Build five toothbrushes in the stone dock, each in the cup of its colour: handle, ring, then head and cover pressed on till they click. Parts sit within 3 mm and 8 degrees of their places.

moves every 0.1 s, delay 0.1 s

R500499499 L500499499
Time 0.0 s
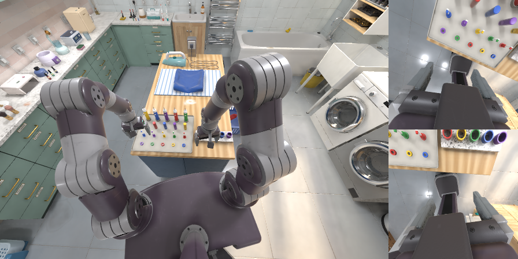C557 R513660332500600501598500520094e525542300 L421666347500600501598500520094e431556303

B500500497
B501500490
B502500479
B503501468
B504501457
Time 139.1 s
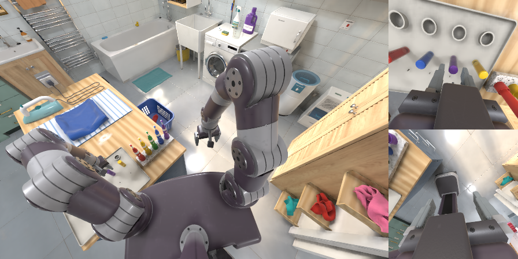C557 R513659332500600501598500520094e525540301 L367706306500600500567500574042e392585288

Re500500501 L501528499e497527502
L501521499
L501511499
L502504499
hold
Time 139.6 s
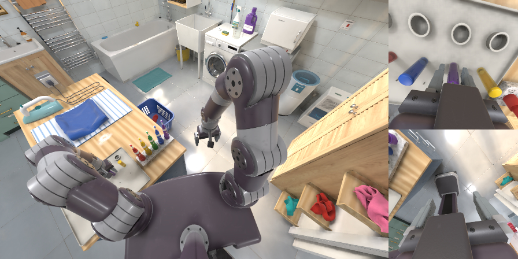C557 R514659332500600501598500520094e525540301 L367717306500600500567500574042e390597289

L501499500
L500499500500500500460
L501499500500500500460
L501499499500500500473
hold
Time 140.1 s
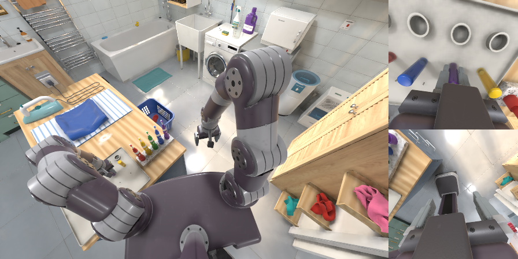C557 R513659332500600501598500520094e525540301 L367717307500600500567500574023e390597289

L501490499
L502474500
L505458503
L508447505
L513444509
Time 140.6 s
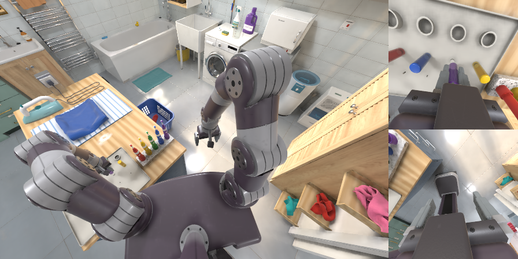C557 R514659332500600501598500520094e525540301 L368705307500600500567500574023e393589288

L518445514
L523448518
L528451521
L532455524
L534458527
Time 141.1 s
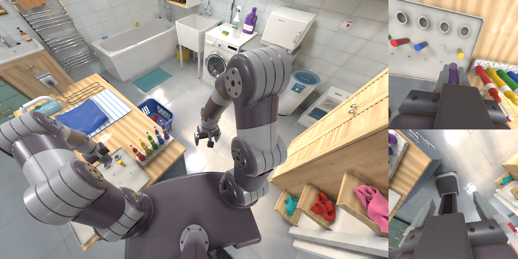C557 R513659332500600500598500520094e525540301 L379678316499600500567500574023e406567287

L536462528
L539465530500500500500
L541469531
L542473533
L543476534
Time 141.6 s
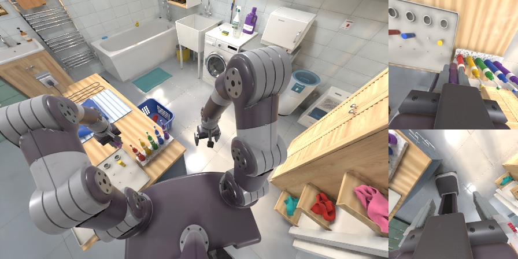C557 R513659332500600501598500520094e525540301 L398661332499600500567501574023e422556288

L545480535
L545483536
L546487536
L547492536
L548496537
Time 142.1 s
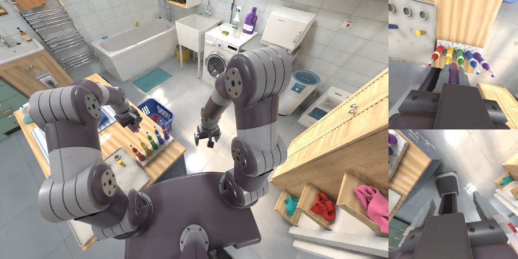C557 R513659332500600501598500520094e525540301 L421652350499600499567501574023e433554294

L547502537
L546508536
L541513532e519519527
Re501500500 L533514525e515517523
L522510516
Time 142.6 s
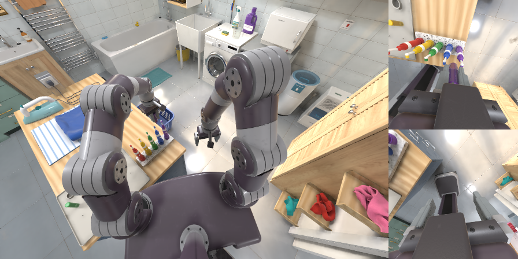C557 R513660332500600501598500520094e524540301 L444656368500600499567501574023e443563307

L510505506
hold
hold
hold
L500503499
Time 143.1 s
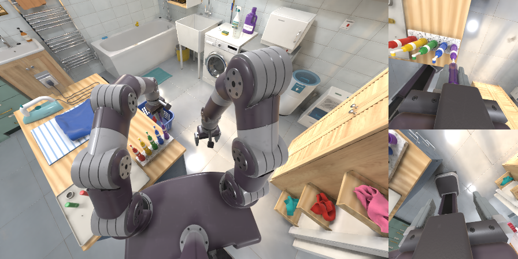C557 R513659332500600501598500520094e525540301 L448657371500600500567500574023e446565311

L501506498
L501509498
L500512498
L500514498
L500513499
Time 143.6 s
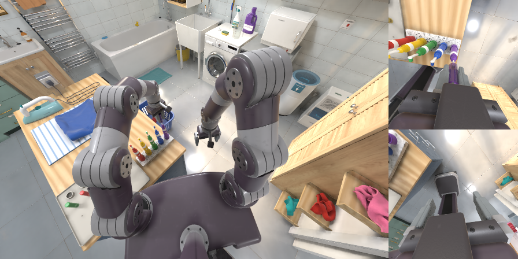C557 R513659332500600501598500520094e525540301 L448662370500600500567500574023e446567312

L500508499
hold
hold
hold
hold
L500509499
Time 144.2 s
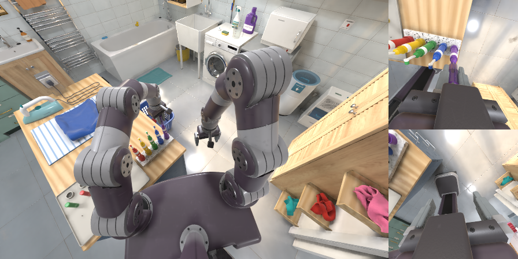C557 R513659332500600501598500520094e525540301 L448665370500600500567500574023e446569313

L500519499
L500524499
L500522499
L500520498
L500518499
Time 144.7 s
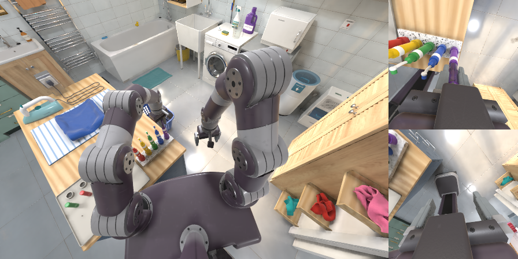C557 R513659332500600501598500520094e525540301 L448675370500600499567500574023e446575316

L500513497
L500511496
L499502497
L499493498
L499491499
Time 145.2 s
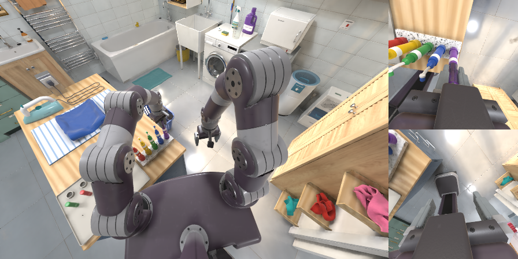C557 R513659332500600501598500520094e524540301 L448676371500600501567499574023e446576317

hold
hold
hold
hold
hold
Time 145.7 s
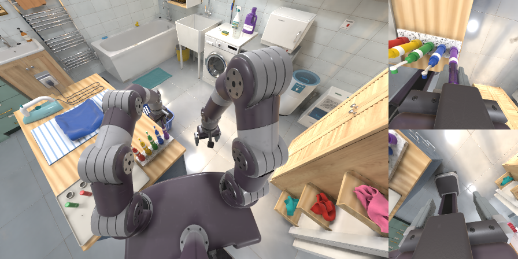C557 R513659332500600501598500520094e525540301 L448674370500600500567500574023e446574316

L500503499
L500506499500500500519
L500504498
L500501498
hold
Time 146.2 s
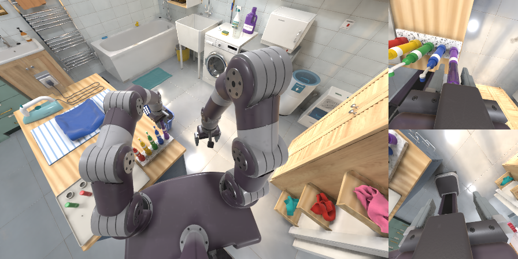C557 R513659332500600501598500520094e525540301 L448676370500600500567500574042e446575316

L500497499
L500483499
L499467499
L498454497
L494448493
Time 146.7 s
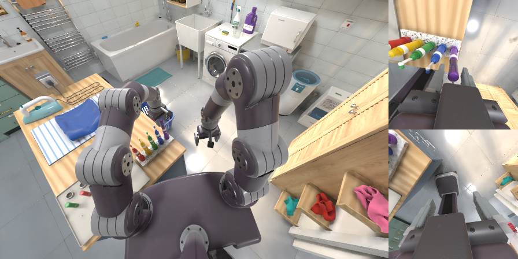C557 R513659332500600500598500520094e525540300 L448667370500600500567500574042e446571314

L483452484
L471463475
L462477467
L458489464
L457500462
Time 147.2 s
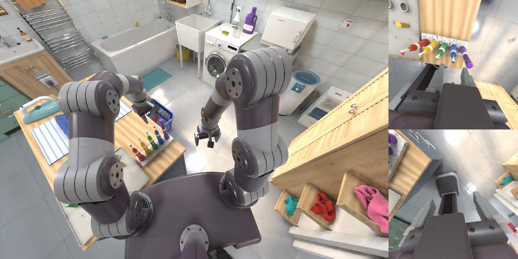C557 R513659332500600500598500520094e525540301 L435648359501600501567499574042e440556302

L457506462
L457511461
L458513462
L458516462
L459519463
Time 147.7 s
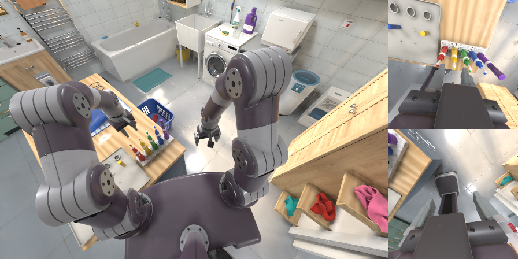C557 R513659332500600500598500520094e525540301 L412653341501600501567499574042e431551291

L459521463
L460522464
L461524464
L462526465
L462528466
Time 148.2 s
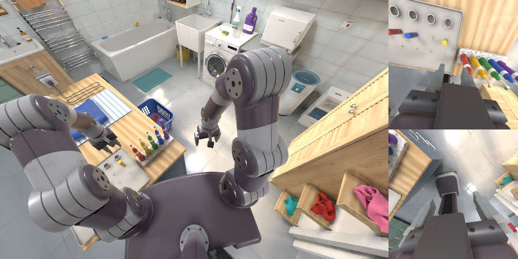C557 R513659332500600501598500520094e525540301 L391664323501600500567499574042e419554287

L462529466
L464530466
L465532467
L465534468
L466535469
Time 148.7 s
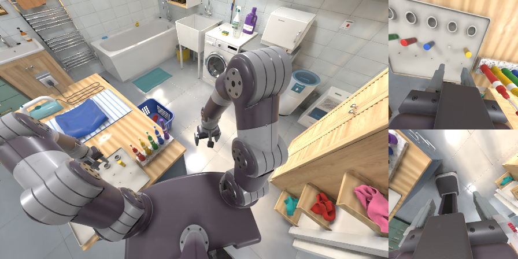C557 R513659332500600501598500520094e525540301 L371680307500600500567500574042e403564284

L468537469
L470537471
L475532476500500501500
L482525482
L492514490
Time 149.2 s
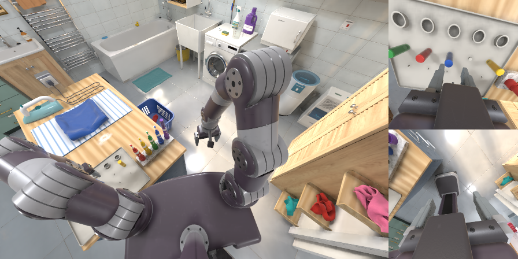C557 R514659332500600501598500520094e525540301 L355699293501600500567500574042e387580279

L498504496
hold
hold
hold
hold
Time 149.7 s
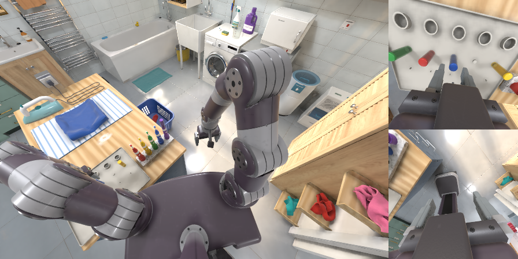C557 R513659332500600501598500520094e525540301 L353701292500600500567500574042e385583277

L502511499
L502523499
L502530499
L502530499
L502525499
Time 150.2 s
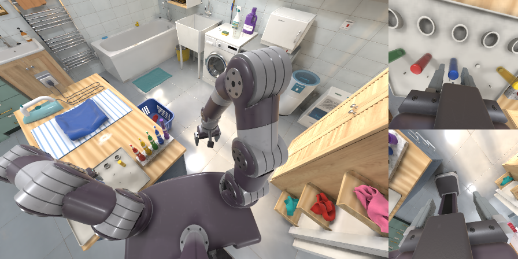C557 R513659332500600501598500520094e525540301 L354711292500600500567500574042e382590278

L501516500
L501507500
hold
hold
L501499499500500500460
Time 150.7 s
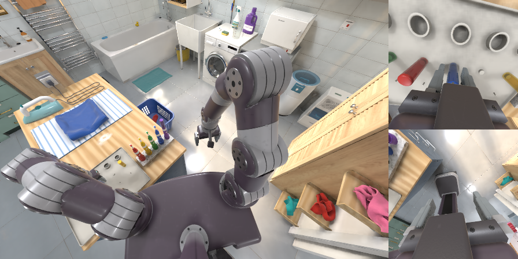C557 R514659332500600501598500520094e525540301 L354717292500600500567500574042e381597279

L501499499500500500460
L501499499500500500463
hold
L502496499
L503482501
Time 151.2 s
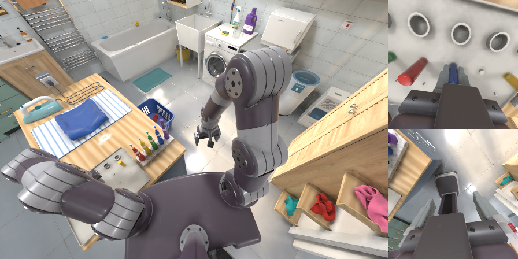C557 R514659332500600501598500520094e525540301 L354717292500600500567500574023e381598279

L505467503
L510454507
L516448512
L522448518
L527452522
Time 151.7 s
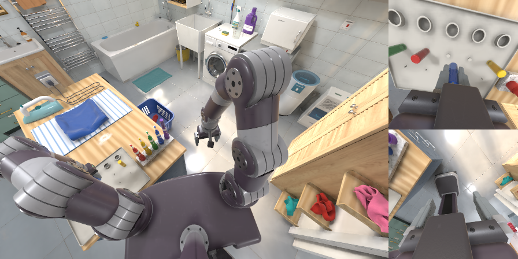C557 R514659332500600501598500520094e525540301 L359697296499600500567501574023e387582280

L531455524
L533458526
L535461528
L537463530
L539465531
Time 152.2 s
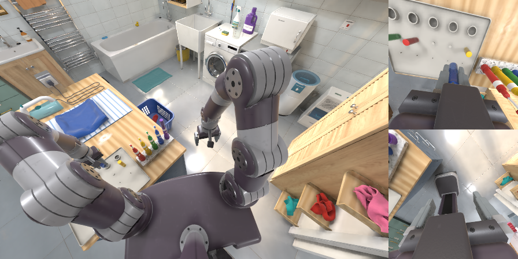C557 R513659332500600501598500520094e525540301 L375676309499600500567501574023e404563283

L540467532
L541471533
L541473533
L542476534
L544478535
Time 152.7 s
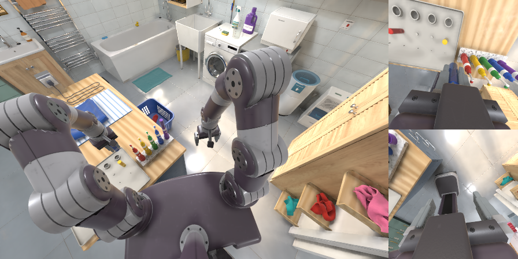C557 R513659332500600501598500520094e525540301 L396660326499600500567501574023e420553286

L545482536
L545485537
L545490537
L546494537501500500500
L547501537
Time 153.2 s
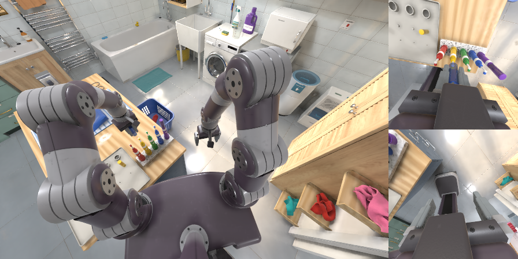C557 R513659332500600501598500520094e525540301 L419653345500600499567501574023e432552293

L545506536
L537510530
L528510522
L516507512
hold
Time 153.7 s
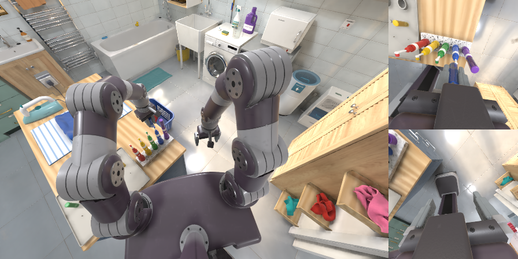C557 R513659332500600501598500520094e525540300 L438657360499600500567501574023e441559304

hold
hold
L500502498
L501506498
L501510498
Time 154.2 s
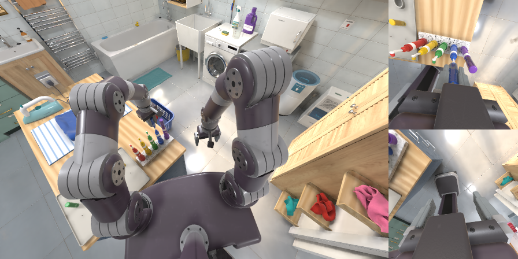C557 R513659332500600501598500520094e525540301 L439658360500600500567500574023e441559305

L500512498
L500514499
L500513499
L500508499
hold
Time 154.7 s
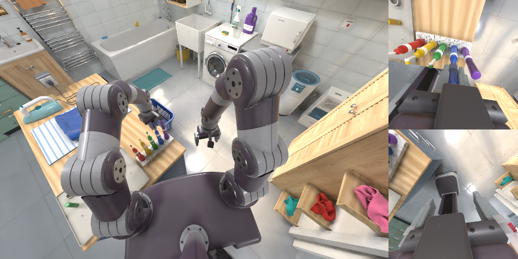C557 R513659332500600501598500520094e525540301 L439665360500600500567500574023e441563307

hold
hold
hold
L501509499
L501519499
L500524499
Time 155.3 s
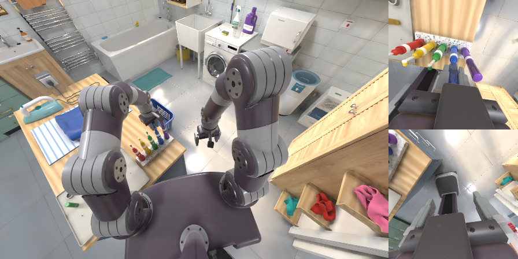C557 R513659332500600501598500520094e525540301 L439668360500600500567500574023e441564308

L500522499
L500520499
L500518498
L500513497
L500512497
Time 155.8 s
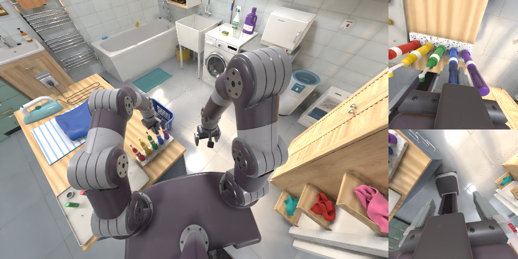C557 R513659332500600501598500520094e524540302 L439676361500600501567499574023e441570313

L499503498
L499494498
L499492498
hold
L501496497
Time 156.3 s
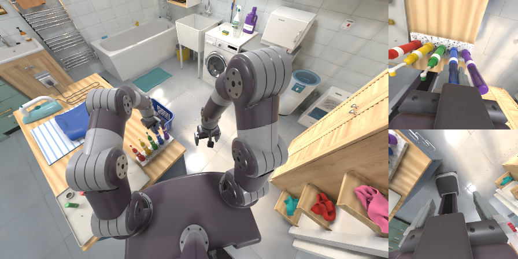C557 R513659332500600500598500520094e525540300 L439675360500600500567500574023e441568310

hold
hold
hold
hold
hold
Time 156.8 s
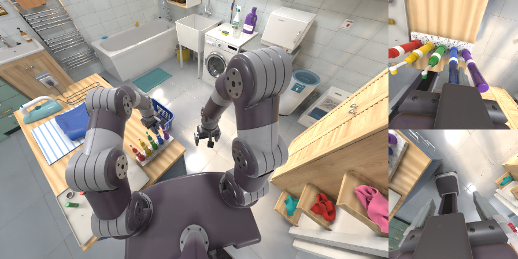C557 R513659332500600500598500520094e525540301 L439674360500600500567500574023e441568311

hold
L500502499
L500506499500500500519
L500505499
hold
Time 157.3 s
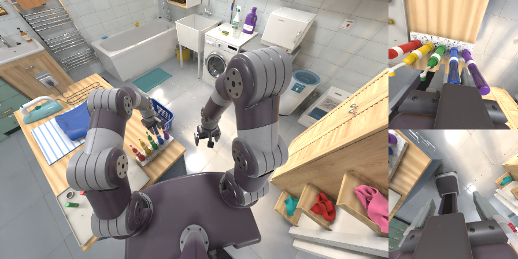C557 R513659332500600501598500520094e525540301 L439676360500600500567500574042e441569311

hold
L500497498
L500484499
L500469499
L499455498
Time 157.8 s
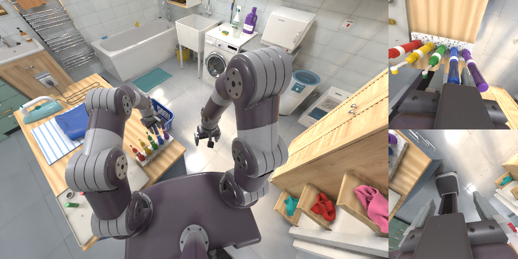C557 R513659332500600500598500520094e525540301 L439672360500600500567500574042e441568310

L496450495
L484458485
L472472474499500500500
L463489466
L459500462
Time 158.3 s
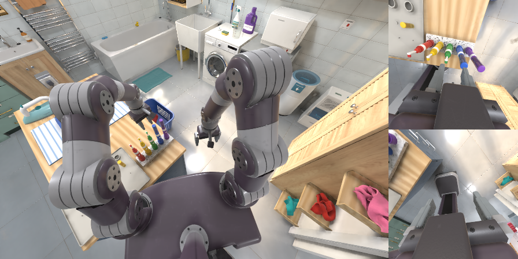C557 R513659332500600500598500520094e525540301 L431653353500600501567499574042e438555299

L458507462
L460511462
L460514462
L461515462
L461516463
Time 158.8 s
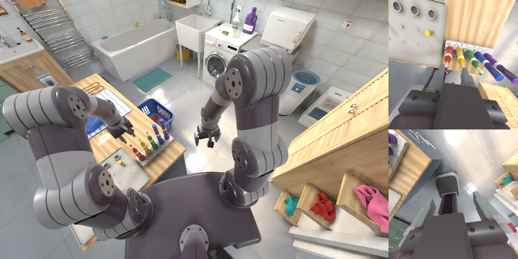C557 R513659332500600500598500520094e525540301 L409658334500600500567500574042e429551290

L460516463
L461518462
L462518463500500500500
L461519463
L461519464
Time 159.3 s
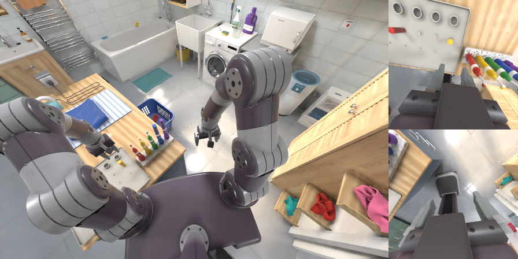C557 R513659332500600500598500520094e525540301 L388667316501600501567499574042e416554285

L462519464
L463520463
L462520463
L462521464
L462521464
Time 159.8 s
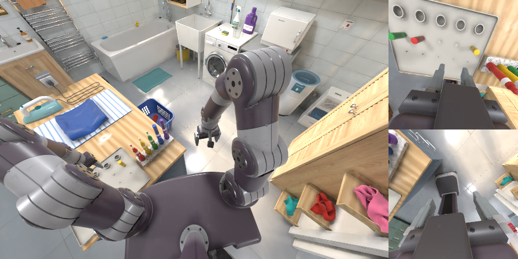C557 R513659332500600501598500520094e525540301 L368678298501600501567499574042e401561279

L462521463
L463521464
L463522464
L463522464
L463522465
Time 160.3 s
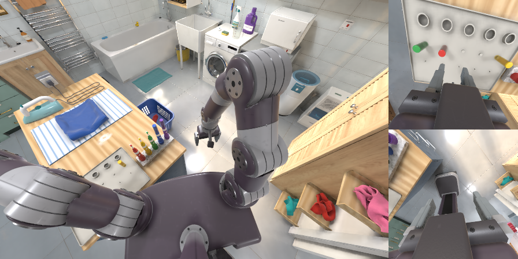C557 R513659332500600501598500520094e525540301 L348689281501600500567499574042e386573270

L463522465
L464521466
L471517471
L478513478
L488507487
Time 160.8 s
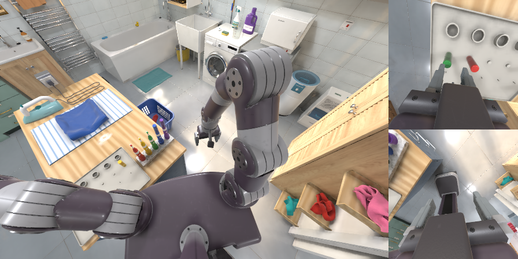C557 R514659332500600501598500520094e526540301 L330700265501600500567499574042e375589260

hold
hold
hold
hold
hold
L501511500
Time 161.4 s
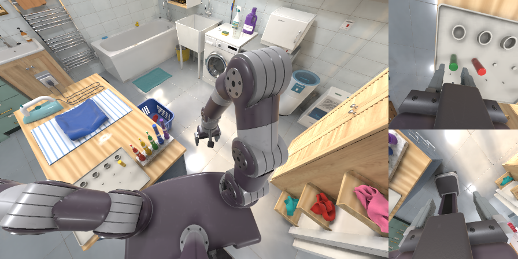C557 R514659332500600501598500520094e525540301 L327701263500600500567500574042e373592258

L501523500
L502531500
Re500500501 L501531500e498531500
L501526500
L501517500
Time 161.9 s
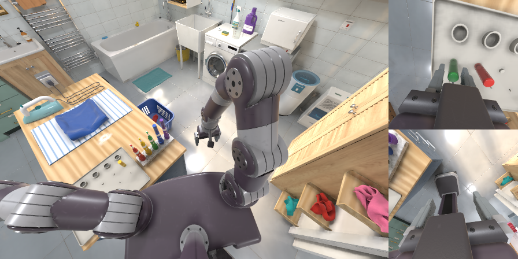C557 R514659332500600501598500520094e525540301 L327713263500600500567500574042e372602258

L502508500
hold
hold
L501498499500500500460
L501498499500500500460
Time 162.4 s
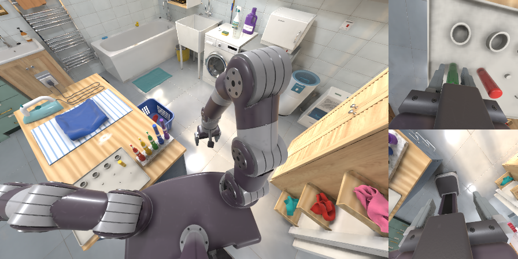C557 R514659332500600501598500520094e525540302 L328718263500600500567500574042e371607258

L501499499500500500477
hold
L501496500
L502483501
L505468504
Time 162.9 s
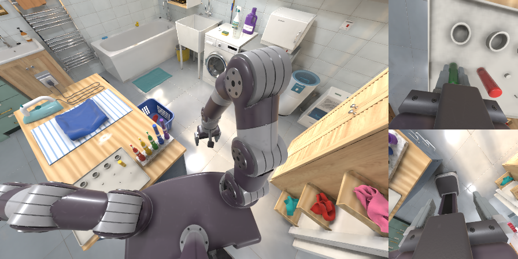C557 R514659332500600501598500520094e525540302 L328717263500600500567500574023e371606258

L512457509
L519452515
L525452521
L530456525
L533461528
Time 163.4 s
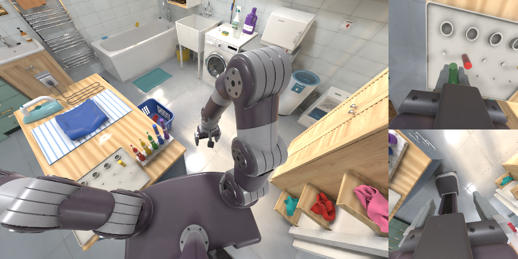C557 R514659332500600501598500520094e525540302 L336695270499600500567501574023e378586262

L535464530
L537467531
L538469532
L540472532
L540473533
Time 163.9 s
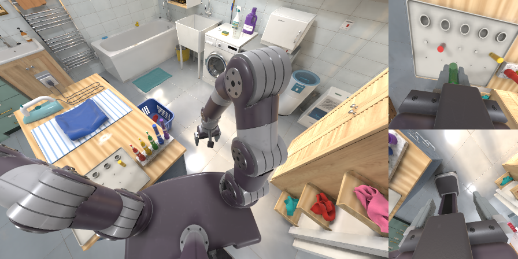C557 R514659332500600501598500520094e525540301 L354677286499600500567501574023e393567270

L540475534
L541477535
L542479535
L542480535
L542481535
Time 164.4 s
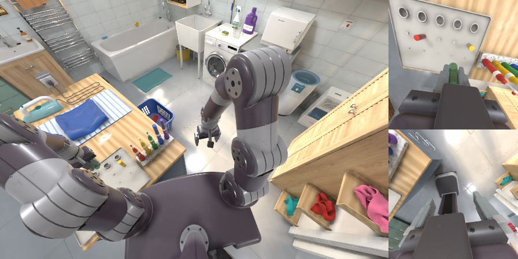C557 R513659332500600501598500520094e525540301 L375666304499600500567501574023e409556277

L542483536
L543485536
L543486537
L543488537
L544490537500500500500
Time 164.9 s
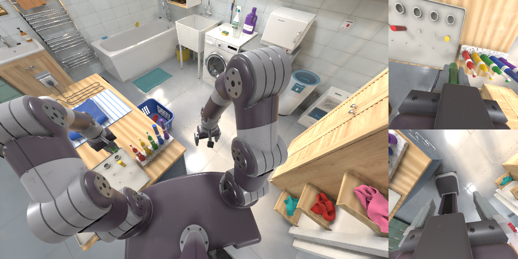C557 R513659332500600501598500520094e525540301 L397658323500600500567501574023e422551282

L544493537
L544496538
L544499538
L543502536
L536504530
